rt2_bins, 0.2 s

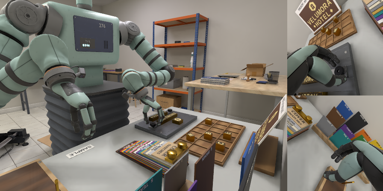R 382 -250 142, 0 0 -100, 100 0 0, 33, tips 12 16 104, 18 62 105, 4 62 105. L 324 91 42, -1 -1 -100, -89 -46 1, 31, tips 13 -17 104, 20 -61 105, 6 -61 105. Base. Camera 714 -420 303, -64 74 -22, 76 65 0

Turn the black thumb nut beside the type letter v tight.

0 128 128 128 128 128 128 148 128 128 128 128 128 128 128 128 128 128 128 127 127 128 194 157 128 128 128 128 128 128 128 128 128 128 128 128
